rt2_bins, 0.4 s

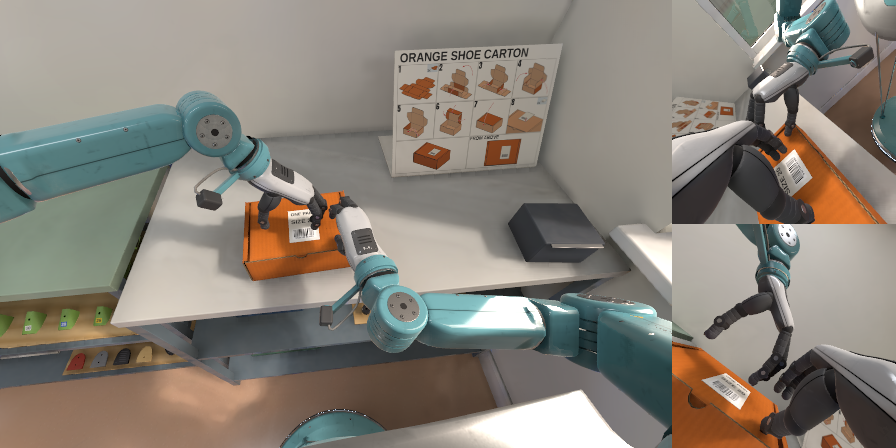R 475 -71 912, 74 14 -66, 67 -1 74, 32, tips 14 15 126, 21 61 125, 4 62 125. L 482 16 923, 4 14 -99, 1 99 14, 75, tips 15 -2 125, 22 -92 125, 4 -91 126. Base. Head -10 52. Camera 152 -13 1329, 61 -11 -79, -17 -99 0

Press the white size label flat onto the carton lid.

0 128 124 143 128 127 128 167 130 147 129 128 128 128 128 128 128 128 129 130 128 128 128 56 128 128 128 128 128 128 128 128 128 128 128 128 128 128
